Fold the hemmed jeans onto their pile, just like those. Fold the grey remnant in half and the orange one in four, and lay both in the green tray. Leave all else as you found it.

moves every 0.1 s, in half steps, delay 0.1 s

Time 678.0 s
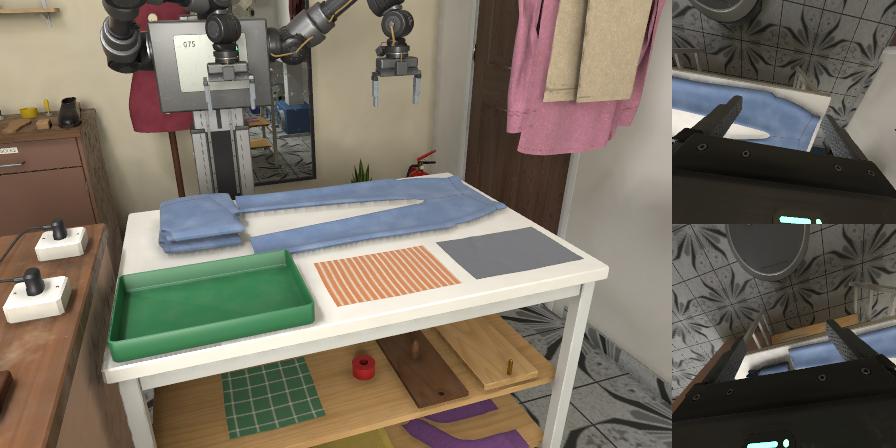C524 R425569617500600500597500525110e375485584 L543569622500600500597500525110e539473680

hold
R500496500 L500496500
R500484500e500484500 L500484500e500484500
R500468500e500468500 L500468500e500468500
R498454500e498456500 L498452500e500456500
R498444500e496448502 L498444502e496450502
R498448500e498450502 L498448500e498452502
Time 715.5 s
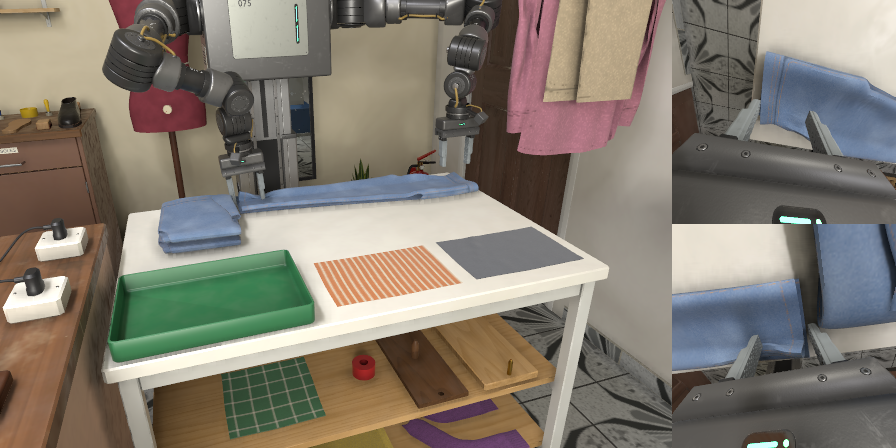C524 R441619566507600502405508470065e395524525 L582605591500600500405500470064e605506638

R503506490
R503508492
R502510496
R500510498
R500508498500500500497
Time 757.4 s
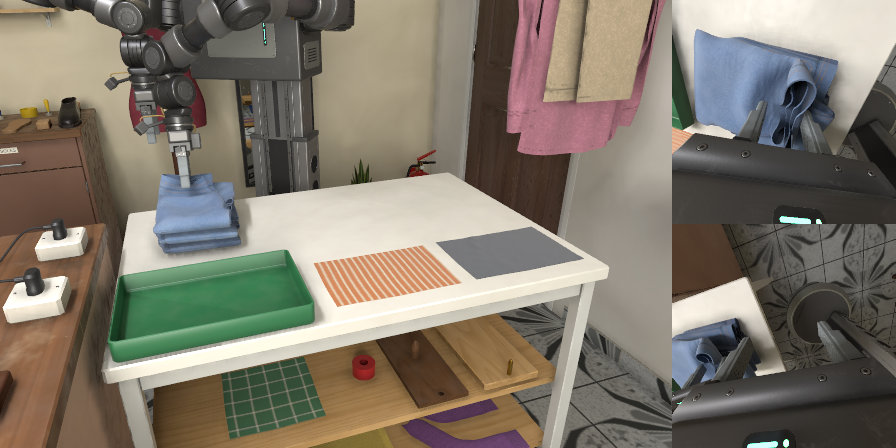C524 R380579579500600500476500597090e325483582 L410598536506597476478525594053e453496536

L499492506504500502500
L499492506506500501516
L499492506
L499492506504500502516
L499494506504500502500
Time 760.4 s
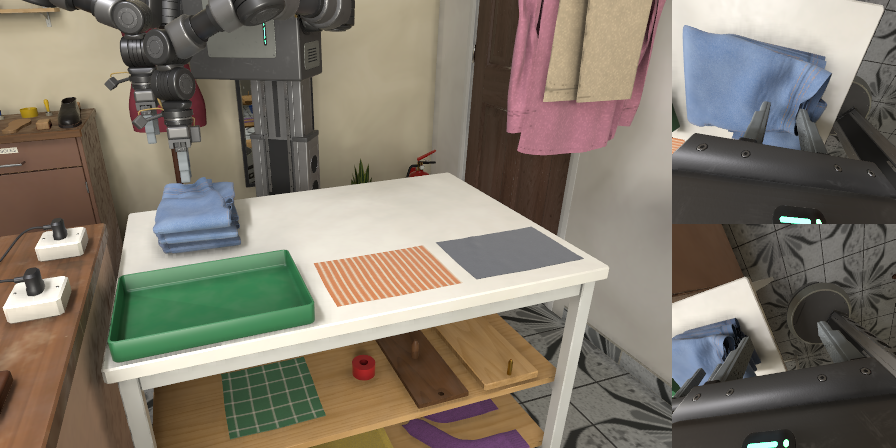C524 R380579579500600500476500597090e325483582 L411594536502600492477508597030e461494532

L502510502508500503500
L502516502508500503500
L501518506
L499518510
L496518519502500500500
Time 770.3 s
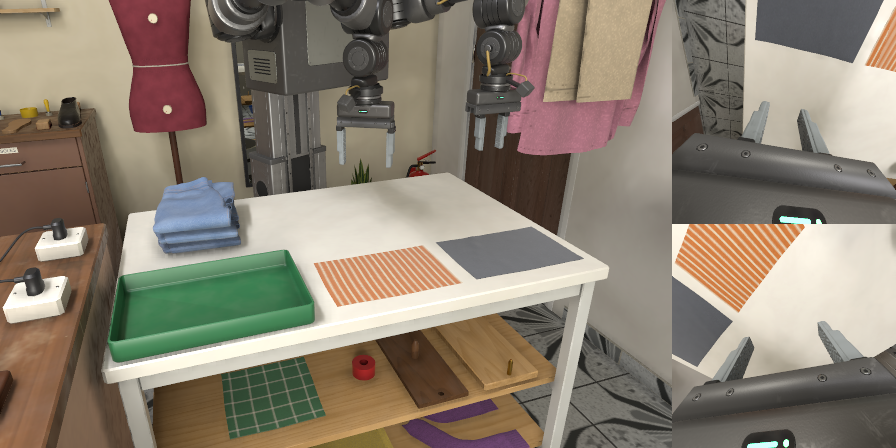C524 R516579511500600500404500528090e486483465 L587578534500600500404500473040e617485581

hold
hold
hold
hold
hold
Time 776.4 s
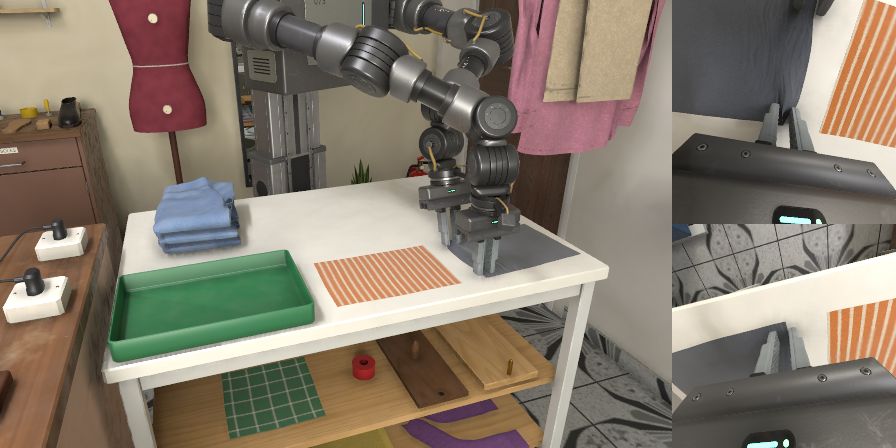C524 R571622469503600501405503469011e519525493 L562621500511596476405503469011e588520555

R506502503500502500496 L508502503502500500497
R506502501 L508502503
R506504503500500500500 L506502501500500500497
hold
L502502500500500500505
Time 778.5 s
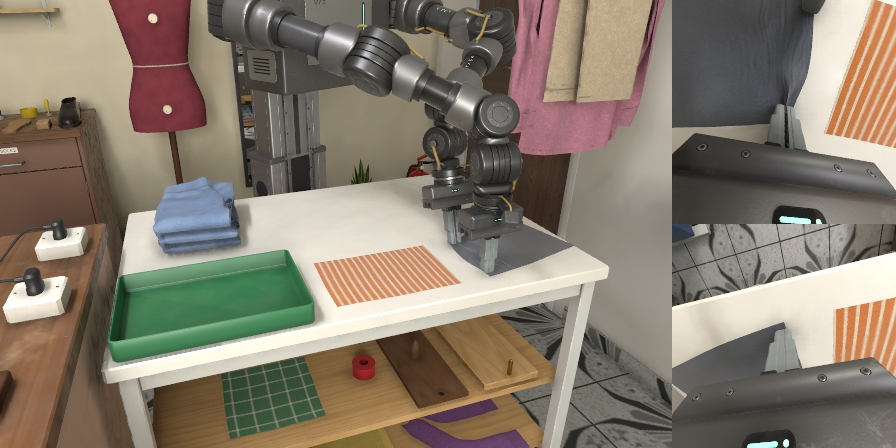C524 R573621470503600500405503468000e520524494 L564621500511596476405503469002e590520556

R507494505494490499518
R511496509492488499500
R515498512492486499522
R515500512490486499500
R513500509490486499500
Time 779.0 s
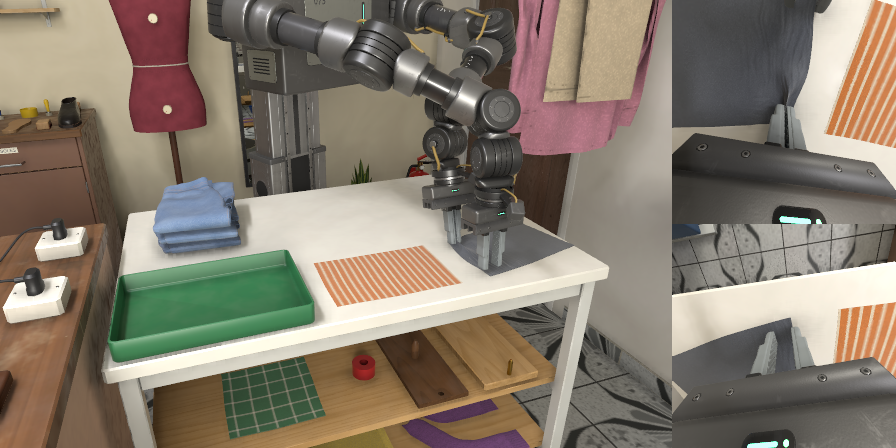C524 R575620472504600495409501459029e520522494 L564621500511596476405503469002e590520556

R509502505e499508506
R504504502e499514506
R500508500500500500500
R502506500
R500506502
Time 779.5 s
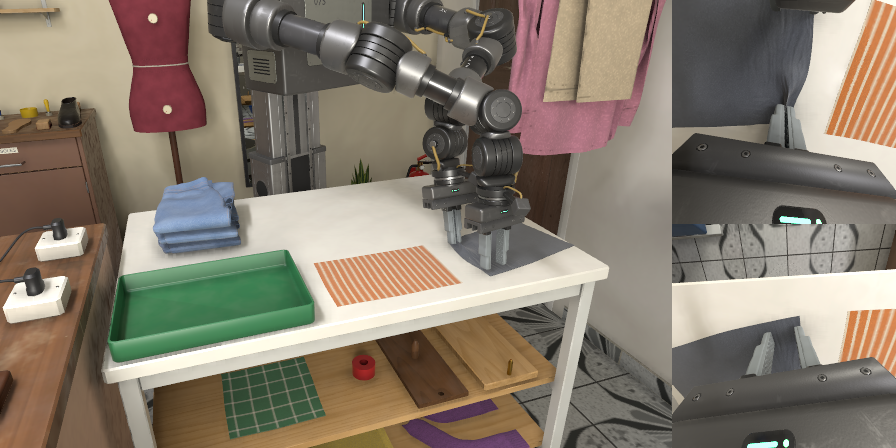C524 R577621473505599491411500454030e521523496 L564621500511596476405503469002e590520556

R500506502
R500506500
hold
R500504500
hold
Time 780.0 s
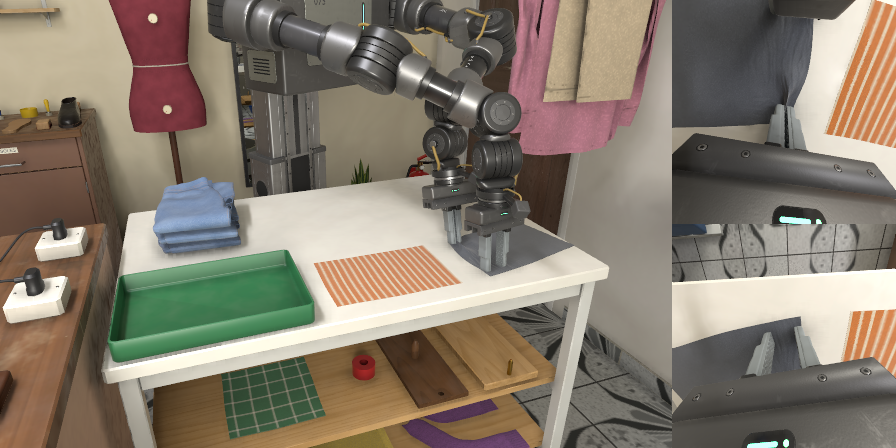C524 R577622473505599491411500454030e521524497 L564621500511596476405503469002e590520556

hold
R500504500500500500496
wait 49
R500504500500500500496
hold
R500504500500500500496
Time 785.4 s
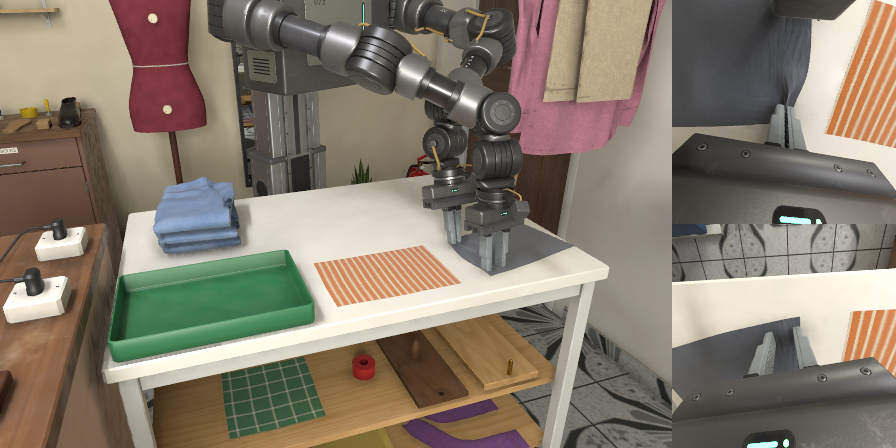C524 R577622473505599491411500454026e521524496 L564621500511596476405503469002e590520556

hold
hold
hold
R500504498500500500496
hold
R500504500500500500497
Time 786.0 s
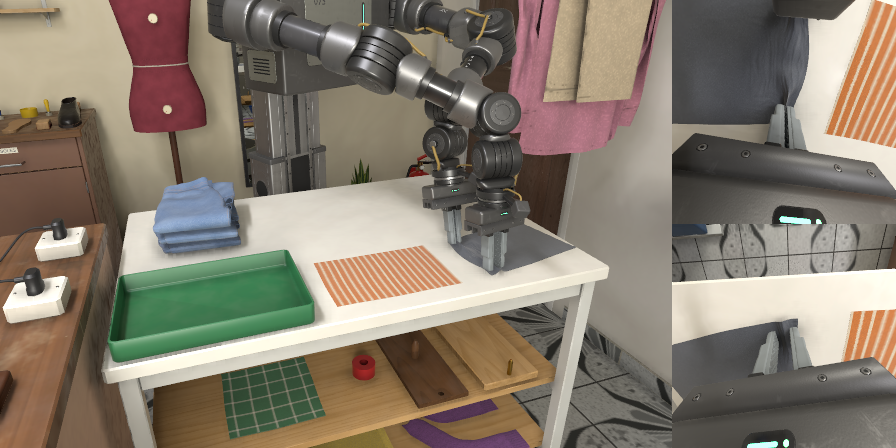C524 R577622473505599491411500454018e521524496 L564621500511596476405503469002e590520556

hold
R500504500500500500497
hold
hold
hold
R498504500500500500497
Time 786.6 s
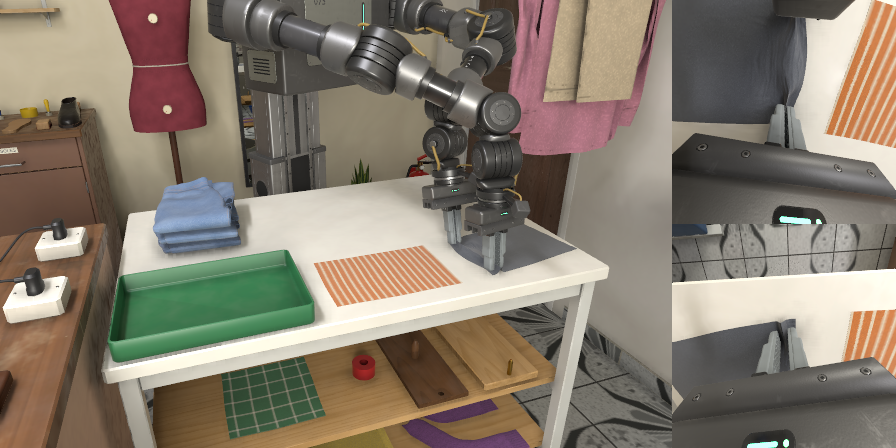C524 R577622473505599491411500454013e521524496 L564621500511596476405503469002e590520556

hold
hold
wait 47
R500504500500500502497
hold
hold
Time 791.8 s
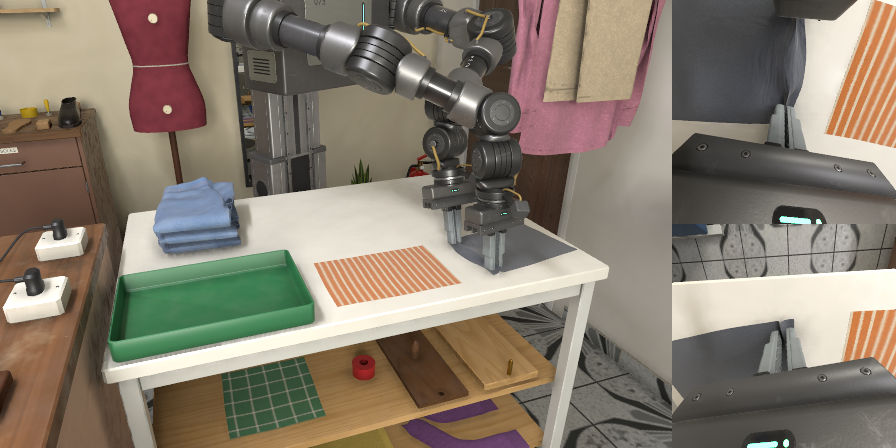C524 R577622473505599491411500454006e521524496 L564621500511596476405503469002e590520556

R500504498500500500504
R500504498500500500495
hold
hold
hold
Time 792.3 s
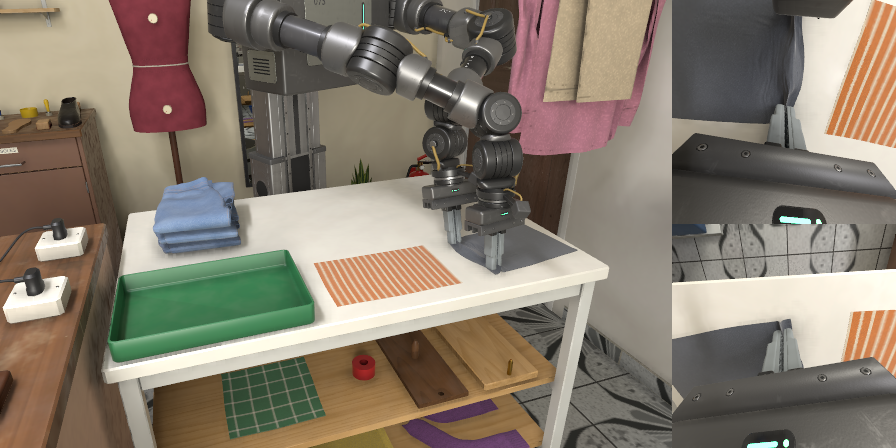C524 R577622473505599491411500454002e522525497 L564621500511596476405503469002e590520556

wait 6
R500500500 L502498500500498500500
R500496502500502500500 L502494500500496500500
R502490502 L502490500500494500500
R502484502502502500500 L502486502500494502500
R500480504502504502500 L502482504498494502500
R500478504502504502500 L503478506498494502500
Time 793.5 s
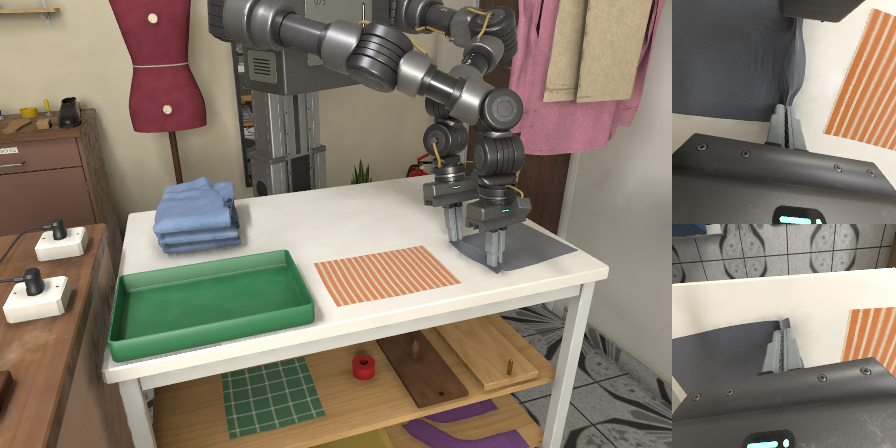C524 R578620473505600491411500455002e522523496 L565619501511597476406502465002e590519556

R502474504502504502500 L503474506500492502500
R502472504502504502500 L503472506500492502500
R502466504502504502500 L505468506500492502500
R503462506502504500500 L505464507
R501454508502506500500 L505456509500500502500
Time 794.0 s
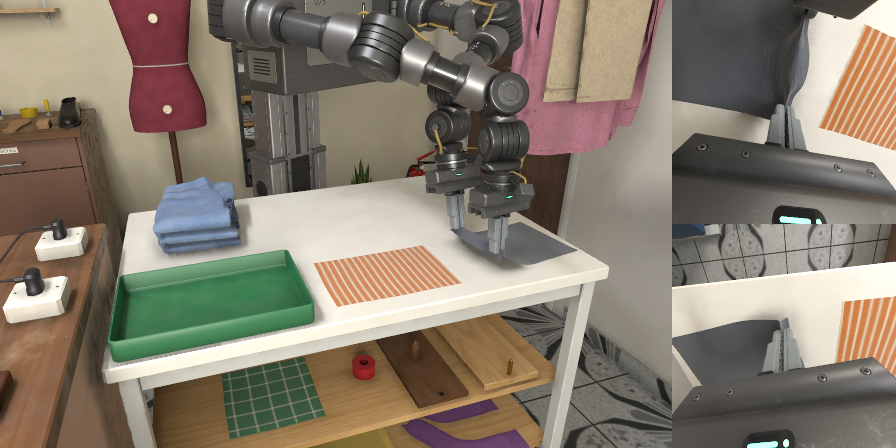C524 R578612474503600493409500458002e522519496 L566612502511597477409501459002e593515557

R501448510500506500500 L507448509500504500500
R499442508500508502500 L507442511500506500500e521452512
R499438510500508500500 L508436513500508500500e519446512
R499434510500506500500 L508434515500508500500
R497432510500506500500 L506432513500508500500
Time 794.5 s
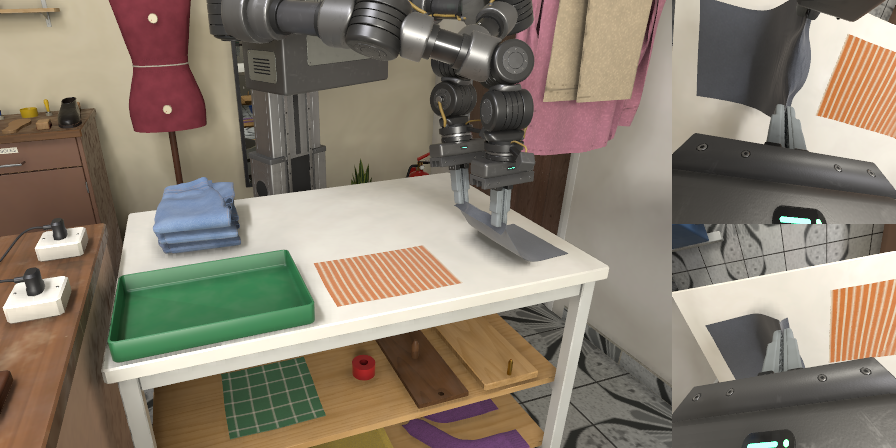C524 R579598476503600493407500464002e520509491 L567598505510597476407500464002e598504559

R497432510502510500500 L503432512500508500500
R495432509502514500500 L503432512500512500500
R491432507500514502500e491440495 L503432512502514500500
R487432506500514502500e487430495 L503432510502516500500
R484432504500516500500e483430494 L501432508500516500500
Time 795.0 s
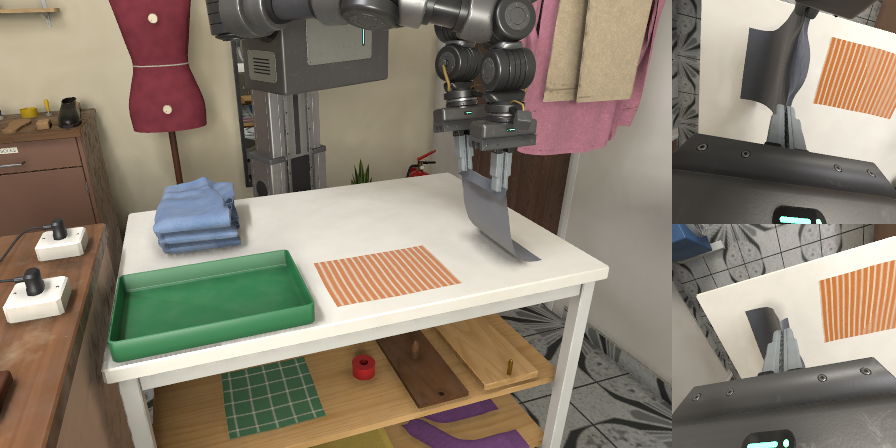C524 R577581478502600493404500473002e518496488 L568581508508597475404501473002e603491564

R482434502500516500500e481440492 L501436508500516500500
R480442500500518500500e481444494 L498442504500516502500
R478448499500518500500e481450494 L498448500500518502500
R475454497500520502500e479456494 L498454498500520500500
R473456495502522502500e475460491 L494456497500522500500
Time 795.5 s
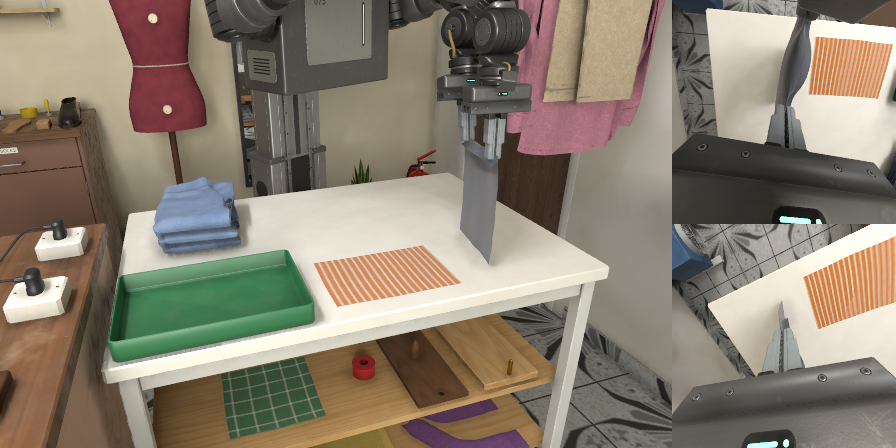C524 R572566479501600492401500488002e513481487 L568566509503597474401500488002e605480569

R469460493500522500500e475462489 L493460495500522500500
R467464494500520500500e470462487 L491464493500520500500
R467468492500522500500e470466487 L491470491500520500500
R469476491500522500500 L491476491500522500500
R469480489500522500500e472480485 L493480489500524500500
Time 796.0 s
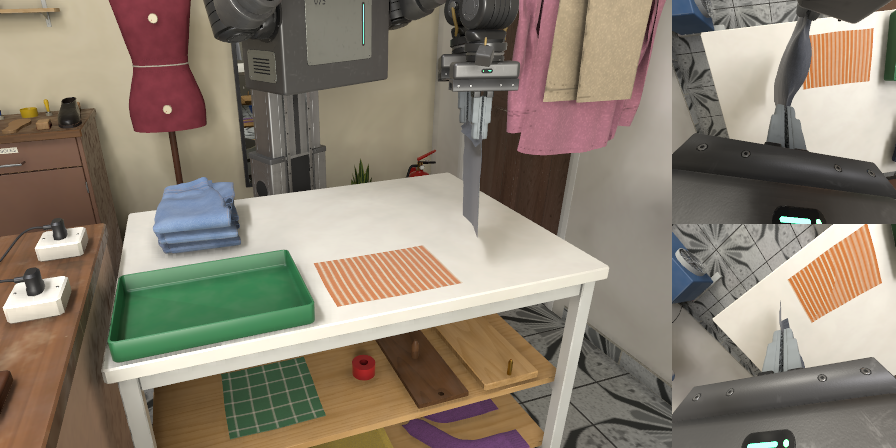C524 R565557477500600493400500507002e506471484 L567556507498597474400500506002e605474571

R469482489500522500500e473476489 L492482487500524500500
R468486487502524500500e475478489 L492486485500522500500
R469488489500522502500e476488487 L492488485500522500500
R471490489500520500500e478494484 L494492485500522500500
R475494493500520500500 L496494484500520500500
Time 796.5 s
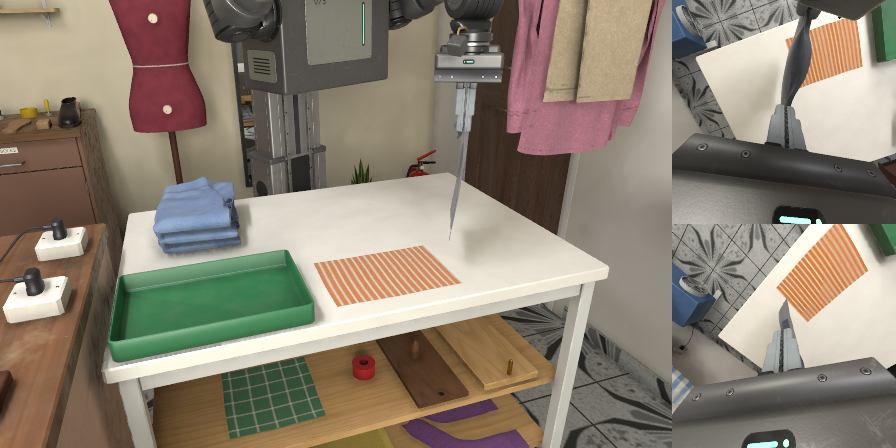C524 R557553474498600493403500526002e499466480 L565552504493597475403500526002e603471571

R477496493500518500500 L496494486500516500500
R481494492500516502500e485488496 L496494486500516500500
R483494492500514500500e488484499 L497496488500514500500
R485496494500514500500e488486499 L497496488500512500500
R485498496500512500500 L499496490498512500500
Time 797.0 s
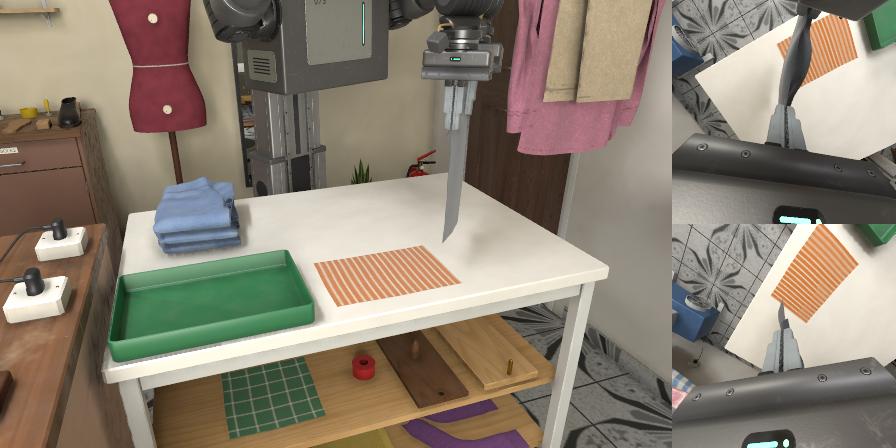C524 R552552472497600493408500540002e495464478 L564551500490597476408500540002e601471569

R489498493500510500500 L499498490500512500500
R491498495500508500500 L499500490500510500500
R494500497500508500500 L499500492500508500500
R494500499
hold
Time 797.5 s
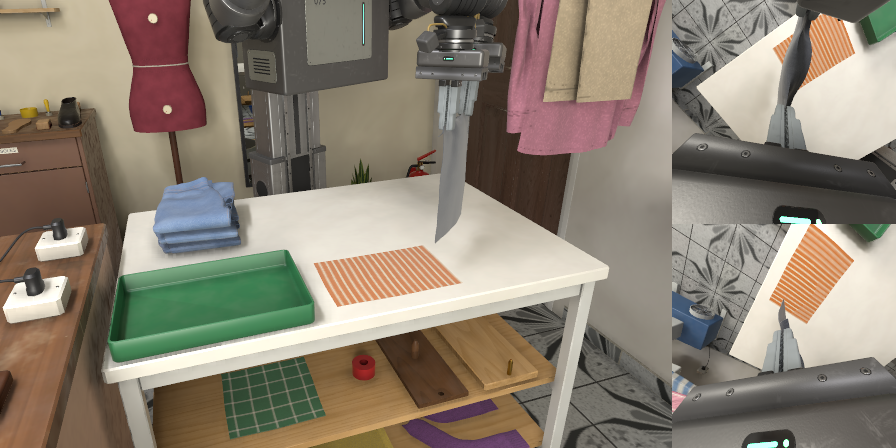C524 R549551471497600494412500547002e492463477 L563551498488597477412500548002e600471568

hold
hold
hold
hold
hold
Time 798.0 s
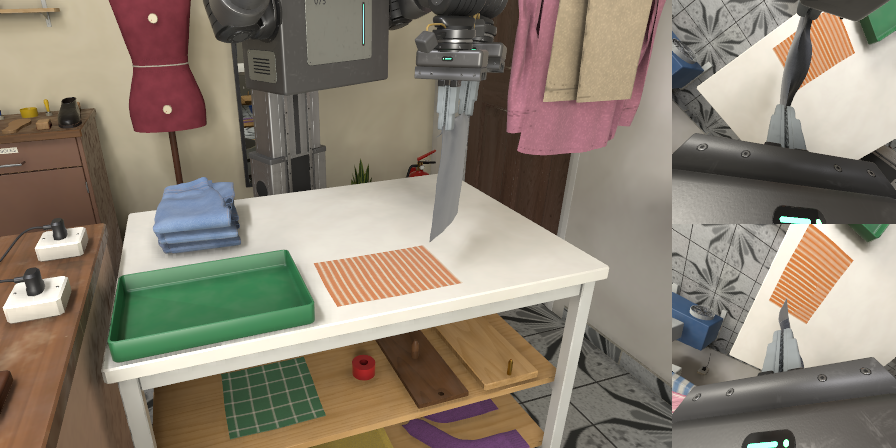C524 R549551471497600494412500547002e492463477 L564551498488596477412500548002e600471568

R500500500
hold
hold
hold
hold
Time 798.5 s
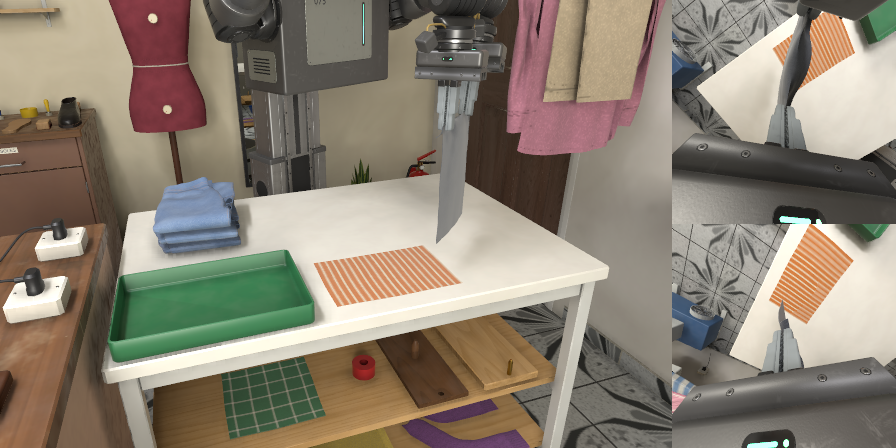C524 R549551471497600494412500547002e492463477 L564551498488596477412500547002e600471568

hold
hold
hold
hold
hold
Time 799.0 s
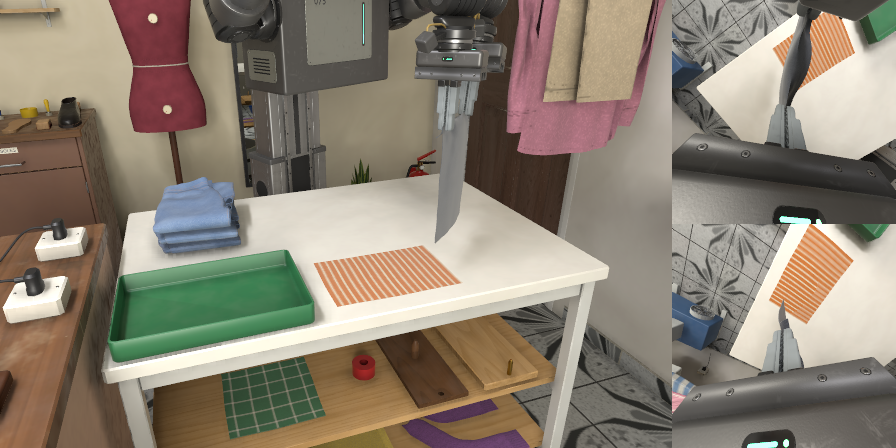C524 R549551471497600494412500547002e492463477 L564551498488596477412500547002e600471568

hold
hold
B500500496
B500500486
B500500474
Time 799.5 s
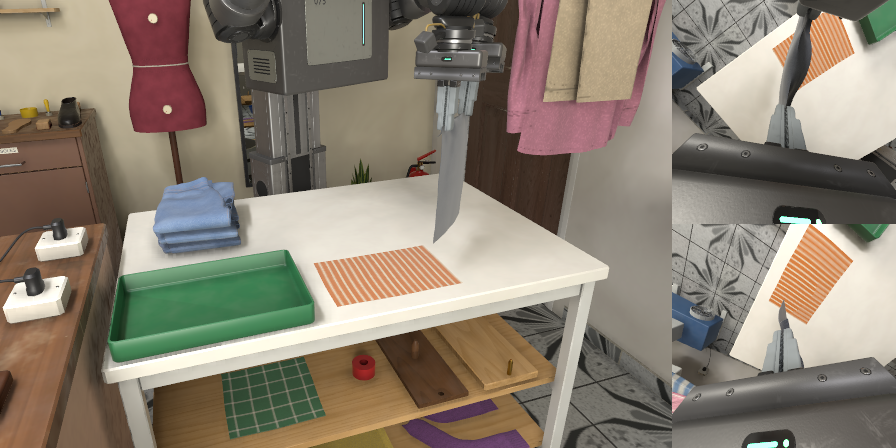C524 R548551471496600494412500548002e492463477 L563551497487596477412500548002e600471568

R496500496 L496500496 B500500462
B500500452
R494500497 L494500497 B500500442
B500500436
R498498502500502500500 B500500430
